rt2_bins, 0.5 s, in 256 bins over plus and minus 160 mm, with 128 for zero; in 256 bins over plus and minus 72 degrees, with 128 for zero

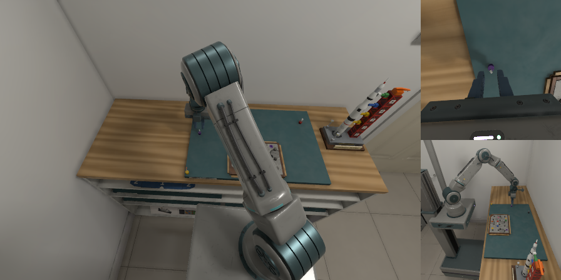R 546 267 78, -1 0 -100, 0 -100 0, 24. Base. Camera -5 157 756, 57 6 -82, 10 -99 0

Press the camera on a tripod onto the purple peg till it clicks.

0 128 127 101 128 128 128 200 128 128 128
